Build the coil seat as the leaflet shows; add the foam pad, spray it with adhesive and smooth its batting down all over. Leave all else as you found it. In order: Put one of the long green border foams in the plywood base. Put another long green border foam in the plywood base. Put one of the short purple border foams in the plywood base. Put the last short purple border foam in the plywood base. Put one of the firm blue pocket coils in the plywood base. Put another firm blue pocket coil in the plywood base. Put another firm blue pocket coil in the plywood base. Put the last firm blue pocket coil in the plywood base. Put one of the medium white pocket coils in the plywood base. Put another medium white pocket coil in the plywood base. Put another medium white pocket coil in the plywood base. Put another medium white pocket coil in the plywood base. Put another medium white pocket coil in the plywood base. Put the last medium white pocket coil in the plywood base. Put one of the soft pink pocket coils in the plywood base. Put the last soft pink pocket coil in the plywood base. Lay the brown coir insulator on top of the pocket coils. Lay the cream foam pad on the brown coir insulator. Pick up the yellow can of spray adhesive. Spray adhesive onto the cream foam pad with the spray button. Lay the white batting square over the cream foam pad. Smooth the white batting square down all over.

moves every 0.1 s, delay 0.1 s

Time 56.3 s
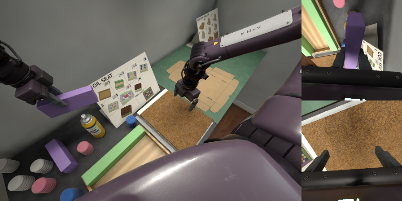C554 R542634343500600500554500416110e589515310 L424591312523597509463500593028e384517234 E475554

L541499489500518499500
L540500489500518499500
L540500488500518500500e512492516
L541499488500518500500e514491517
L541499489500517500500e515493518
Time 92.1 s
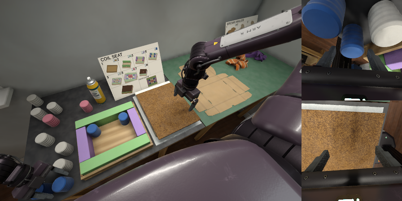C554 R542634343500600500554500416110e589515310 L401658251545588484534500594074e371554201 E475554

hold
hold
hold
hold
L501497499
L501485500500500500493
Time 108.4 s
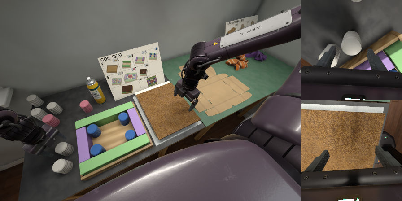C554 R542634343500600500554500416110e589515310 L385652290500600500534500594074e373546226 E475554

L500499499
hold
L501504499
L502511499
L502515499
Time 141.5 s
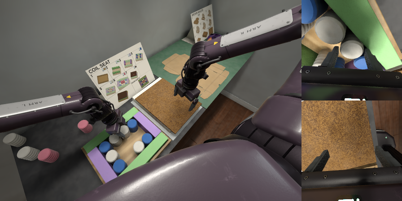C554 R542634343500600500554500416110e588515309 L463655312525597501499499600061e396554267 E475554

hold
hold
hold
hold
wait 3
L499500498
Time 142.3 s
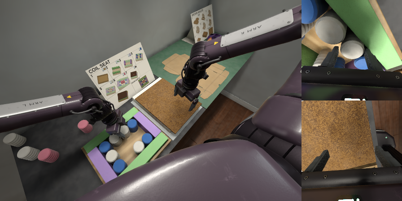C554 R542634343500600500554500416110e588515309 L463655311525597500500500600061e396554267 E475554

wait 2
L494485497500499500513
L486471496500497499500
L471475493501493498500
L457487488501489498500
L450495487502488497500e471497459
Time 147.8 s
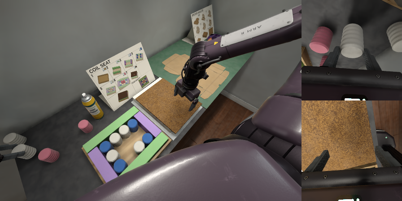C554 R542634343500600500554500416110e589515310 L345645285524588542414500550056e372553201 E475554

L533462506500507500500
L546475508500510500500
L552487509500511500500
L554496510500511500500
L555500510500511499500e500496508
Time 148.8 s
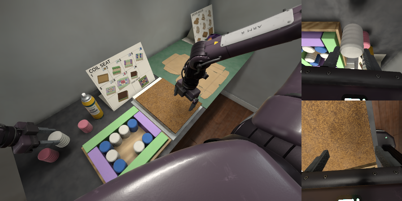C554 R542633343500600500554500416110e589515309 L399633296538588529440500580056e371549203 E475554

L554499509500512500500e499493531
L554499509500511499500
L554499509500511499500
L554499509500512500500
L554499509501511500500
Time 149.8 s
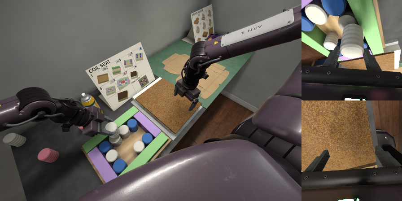C554 R542633343500600500554500416110e589515309 L459633307547588509481500598056e380546246 E475554

L552499508501511500500e528500543
L549499508501511500500
L540499506500509500500
L529499504500506500500
L514499501
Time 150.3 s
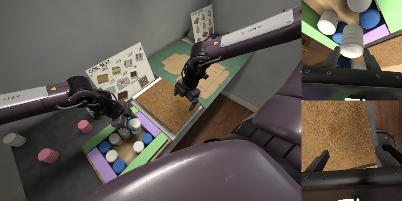C554 R542634343500600500554500416110e588515309 L483633311547588500499500600056e394547265 E475554

L503499499
hold
hold
hold
hold
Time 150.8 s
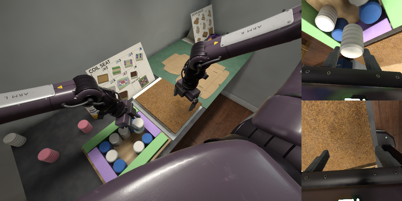C554 R542634343500600500554500416110e589515309 L484633311548588500499500600056e395548266 E475554

hold
L498499498
hold
hold
hold
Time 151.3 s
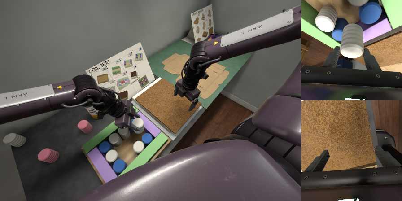C554 R542634343500600500554500416110e589515309 L484633311548588500499500600056e395548266 E475554

hold
L500510498
L500520496
L500528497
L499532498
L499533498e506517505
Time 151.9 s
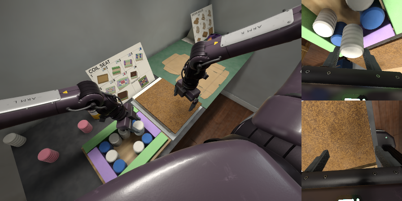C554 R542634343500600500554500416110e588515309 L484643311548588500499500600056e396554267 E475554

L499530499e507513505
L500520499
L500512500501500500510
L499506499501501500506
hold
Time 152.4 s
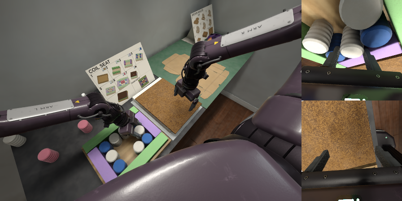C554 R542634343500600500554500416110e588515309 L484655311548588501499499600056e398559268 E475554

L500501499499500500500
hold
L501500500
hold
hold
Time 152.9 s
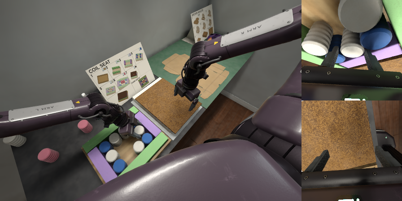C554 R542634343500600499554500416110e588515309 L484655311548588501500499600061e398559268 E475554

hold
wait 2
E502500
E519500
E548500
E576500
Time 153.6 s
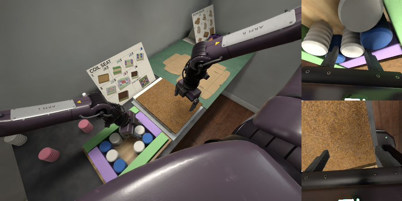C554 R547634341500600500550500413110e592515305 L487655312548588498504500600062e400559273 E477554

E588500
E577500
E549500
hold
hold
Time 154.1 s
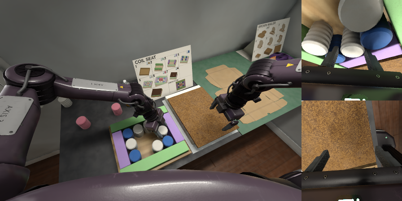C554 R584634315500600500514500401110e612515265 L518655310544588481541500591062e422559306 E499554

L499500499
hold
hold
hold
L496486501500500501500
L489473503501500502513
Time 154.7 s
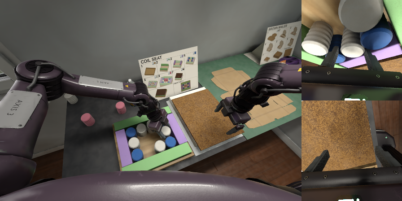C554 R585634314500600500513500401110e613515263 L519654309543588480542500591062e423558308 E500554

L473475509503501504500
L458485515504502506500
L451494518504502507500e480479493
L450499519504502508500
L450500520505503508500
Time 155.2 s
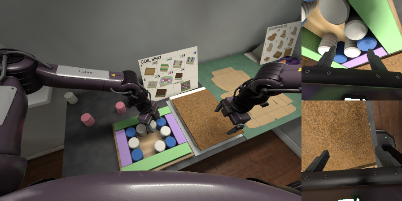C554 R585634314500600500513500401110e613515263 L500646317534593485544498590074e412547304 E500554

L450501519505503508500
L449501518505502508500
L449500519505502507500e485488490
L449500519505502507500
L450500519505502508500
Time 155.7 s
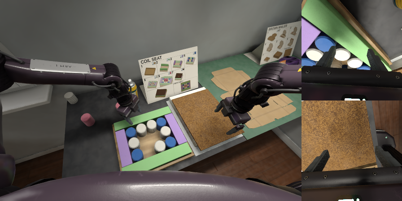C554 R586634314500600500513500401110e613515263 L472646329520598493549497587074e402540298 E500554

L450500519505502508500
L450500519505502508500e487501491
L450500519505502508500
L449500519505502508500e489504492
L449499520505502508500e489505492
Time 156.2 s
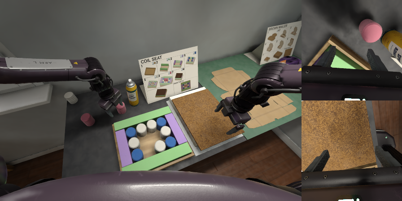C554 R586633314500600500513500401110e613515263 L444646340505600501553496585074e394540292 E500554

L450499519505502508500e492505494
L451499519505502508500e491507493
L450499519505502508500e492508494
L450499519505502508500e492509494
L450499519505502508500e493510495
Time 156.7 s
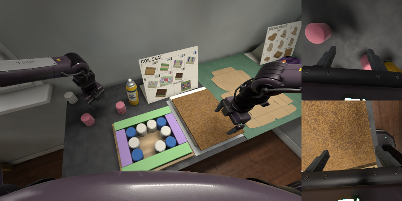C554 R586633314500600500513500401110e613515263 L416646351490599511557497582074e388543287 E500554

L451499519505502508500e494511495
L451499520506502508500e495508495
L451499519506502508500
L450498519505502508500
L450498519505502508500e500509501
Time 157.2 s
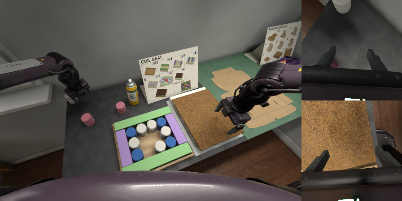C554 R586633314500600500513500401110e614515263 L388646363476595521561498579074e386547284 E500554

L452498519505502507500e500512501
L452499519505502507500e504508504
L456501518505502507500
L470508512504501505500
L485515505503501503500e506518506
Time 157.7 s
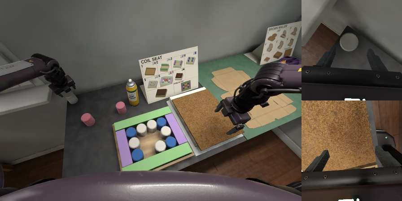C554 R586633314500600500513500401110e614515263 L362646374465589529564500577074e387552286 E500554

L496511501e502514502
hold
L501498499
hold
L501501499
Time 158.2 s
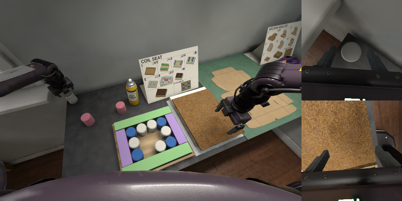C554 R586633314500600500513500401110e614515263 L360650375463588531564500576074e387555285 E500554

L501507499
L501514500
L501515500
L500511499
L500505498
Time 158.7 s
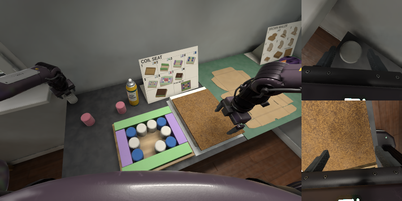C554 R586633314500600500513500401110e614515263 L360656375464588531564500576074e389558287 E500554

hold
hold
L501499499500500500477
hold
hold
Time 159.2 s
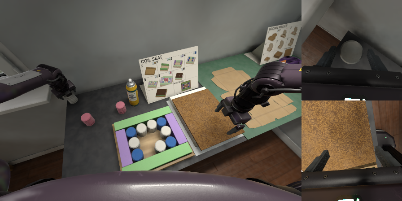C554 R586633314500600500513500401110e614515263 L360657375464588531564500576074e389559287 E500554

hold
hold
hold
hold
hold
L500496499500500500493
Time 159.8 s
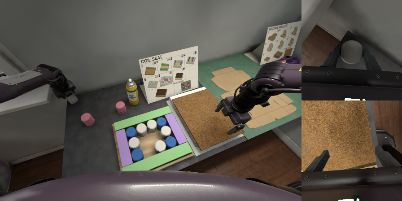C554 R586633314500600500513500401110e614515263 L360657375464588531564500576056e389559287 E500554

L500482499500500500504
L501467498500499500500
L506456494500497500500
L513453489500495500500
L524462482500491500500
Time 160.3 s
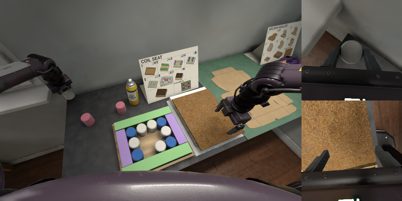C554 R586633314500600500513500401110e614515263 L363639373462588530561499579056e384550282 E500554

L534474476499486500500e501487499
L540486473499484500500e506491508
L543495471499483500500
L544500469499482500500e512497513
L545500469500482500500e518490519
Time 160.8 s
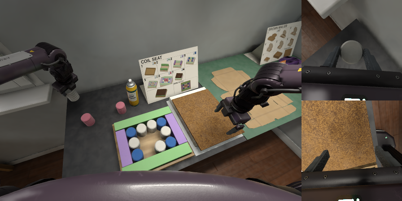C554 R586634314500600500513500401110e614515263 L384632359456588518536499593056e385546284 E500554

L545500469500482500500e524482522
L545500468499482500500e528480523
L545500468499482500500e531481523
L545501469499482500500e534481522
L544501468499482500500e536482520
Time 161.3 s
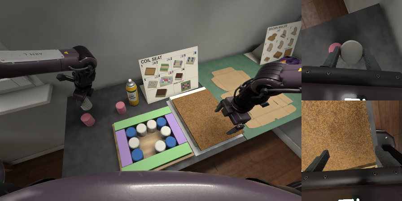C554 R586633314500600500513500401110e613515263 L409632342452588502503499600056e399535294 E500554

L544500468499482500500e535485517
L545500469500482500500e534488515
L546500469500482499500e535488513
L546501469499482499500e538486511
L545501469499482500500e539487509
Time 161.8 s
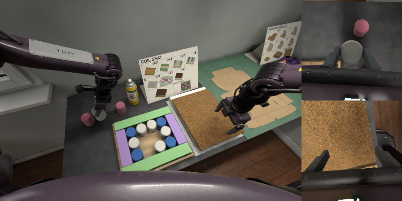C554 R586633314500600500513500401110e613515263 L433632326454588486469499595056e418527301 E500554

L545500469499483500500e537489506
L545500469500483499500e532491504
L545500469500482499500e527497504
L544500469499482499500e520506505
L545501469499483499500e519507505
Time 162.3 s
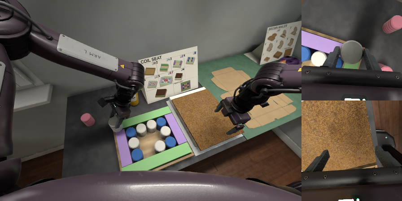C554 R585633314500600500513500401110e613515263 L459632309462588471440500580056e433523304 E500554

L545500470500483500500e520505504
L545500470500482500500e516509505
L545500470500482499500e512513505
L544500471500483499500
L541500473500484500500
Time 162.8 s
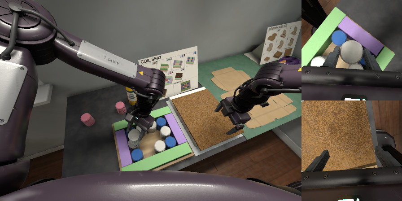C554 R585633314500600500513500401110e613515263 L484633293473588461417499556056e441529306 E500554

L533499478500487500500
L524499483500490499500
L512500491500494499500
L502500497
hold
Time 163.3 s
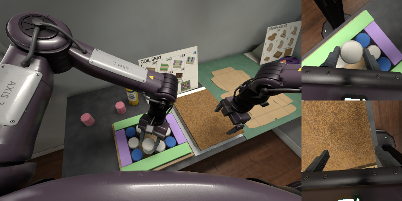C554 R585633314500600500513500401110e613515263 L496633286480588457409500542056e444534308 E500554

hold
hold
hold
L498509498
L497520498
L497528498
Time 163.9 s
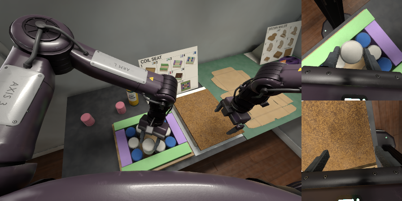C554 R585633314500600500513500401110e613515263 L495637286480588457409500542056e445537309 E500554

L498533499e511518502
L499533499
L499529499
L499521498
L499512497500500500510e503512501
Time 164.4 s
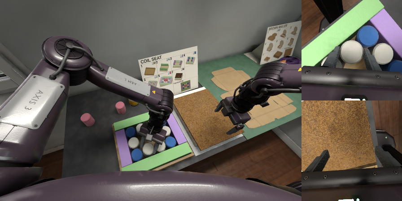C554 R585633314500600500513500401110e613515263 L495653286480588456409500542056e449547310 E500554

L499505498500500500506e501508501
hold
hold
hold
hold
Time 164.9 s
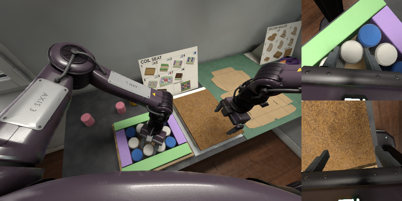C554 R585634314500600500513500401110e613515263 L495655286480588456409500542061e449549310 E500554

hold
hold
hold
hold
L497486502501501499500
L493474507502503498512
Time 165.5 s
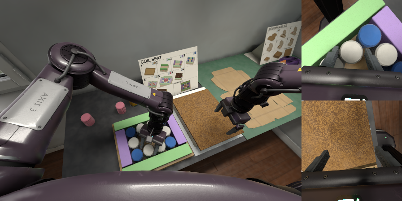C554 R585634314500600500513500401110e613515263 L495654285480588456409500542062e447548310 E500554

L485476520503507497500
L476485532505511495500
L472493539506513494500
L471498542506513494500e484482496
L471500542506513494500e484483495
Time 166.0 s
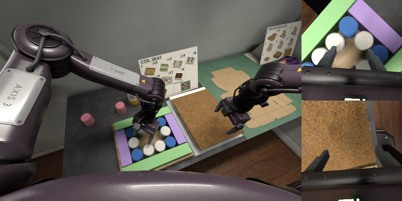C554 R585634314500600500513500401110e613515263 L484646301481593468419503558073e437536308 E500554

L471500541506514493500e481488495
L471500541506514493500e477499497
L471500541507513493500e472506497
L471500541507513493500e472508496
L471500541507514494500e475511496
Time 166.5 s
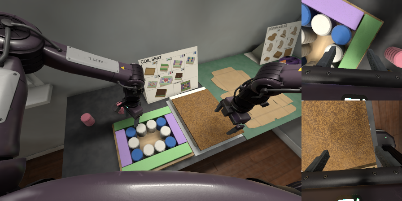C554 R585633314500600500513500401110e613515263 L469646325487598483437505577073e423534305 E500554

L472500540507514494500e475512495
L472500540506514493500e479511495
L473500540506513493500e481511495
L475502536506512494500e485512496
L481509525505509496500e493512499
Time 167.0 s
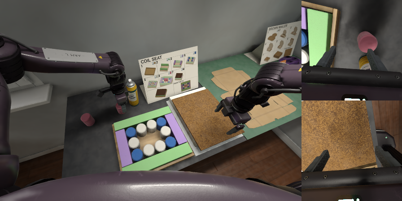C554 R586634314500600500513500401110e613515263 L454646348497600496459502591073e411540302 E500554

L490514513503505498500
L496510505
hold
hold
hold
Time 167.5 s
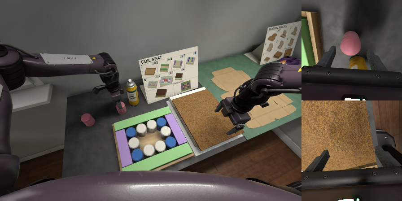C554 R586634314500600500513500401110e613515263 L450651354500600500465500594073e410543302 E500554

hold
hold
L500507499
L500515498e503515503
L500516498e501517502
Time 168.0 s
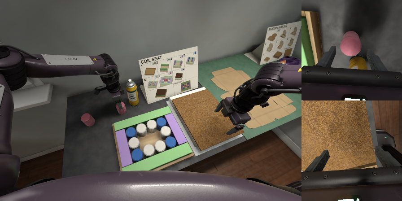C554 R586634314500600500513500401110e613515263 L450654354500600500465500594073e410546303 E500554

L499512498e503513502
L499506498e501507502
hold
hold
L500499499500500500477
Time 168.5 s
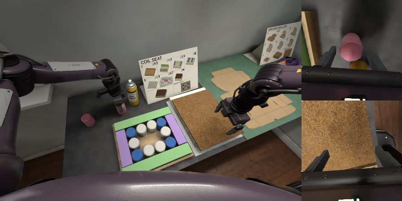C554 R586635314500600500513500401110e613515263 L450659354500600500465500594073e410550303 E500554

hold
hold
hold
hold
hold
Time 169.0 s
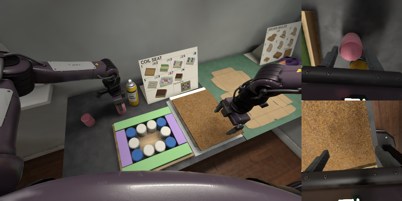C554 R586634314500600500513500401110e613515263 L450658354500600500465500594056e410550303 E500554

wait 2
L499497499500500500494
L499484499
L500469498500501500500
L504459495500502500500
L509456490500504500500
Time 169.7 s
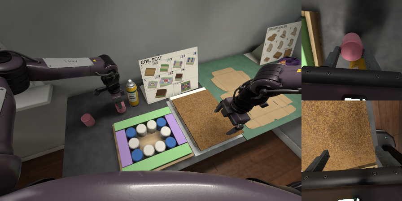C554 R586634314500600500513500401110e613515263 L450649353500600500466500594055e408544301 E500554

L518462482500508500500
L527472474500511500500e505482498
L533484469500514500500
L536494466499515500500
L536499466499515500500
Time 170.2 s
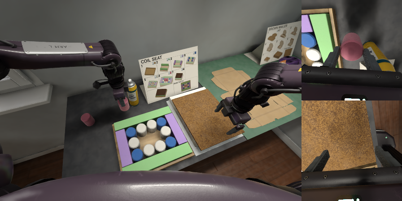C554 R586633314500600500513500401110e613515263 L464633341500600501486499599055e410535301 E500554

L536500466500515500500
L536500465500515499500
L536500465500516499500e523497508
L536500466500516500500
L536499466500515500500
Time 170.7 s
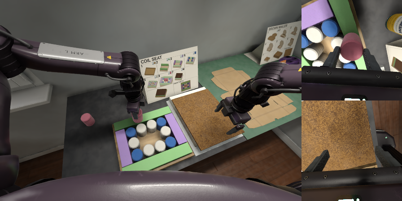C554 R586634314500600500513500401110e613515263 L485633322500600501516500599055e421534305 E500554

L535500466499515499500
L533500469500514499500
L526499475500511500500
L518499481500508500500
L509500489
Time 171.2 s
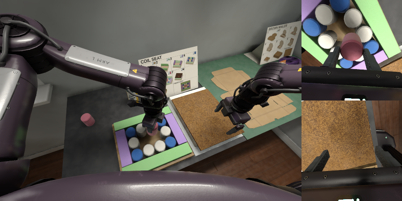C554 R585634314500600500513500401110e613515263 L502633307500600500540500592055e435534308 E500554

L502499496500501499500
hold
hold
L499513499e506504501
L499527499
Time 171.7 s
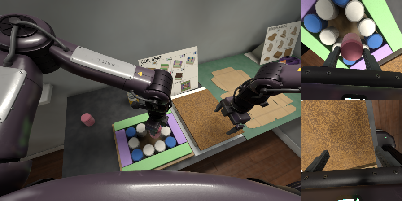C554 R585634314500600500513500401110e613515263 L504634305501600500542500591055e437535308 E500554

L499532499
L498532499500500500500
L498530499
L499526499
L500517499
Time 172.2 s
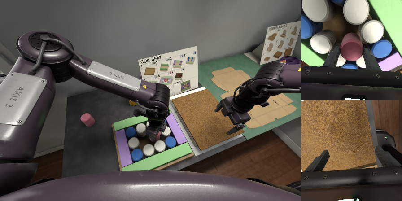C554 R585633314500600500513500401110e613515263 L504651305500600500542500591055e440545310 E500554

L502509499500500500510
L501503500500500500506
hold
hold
hold
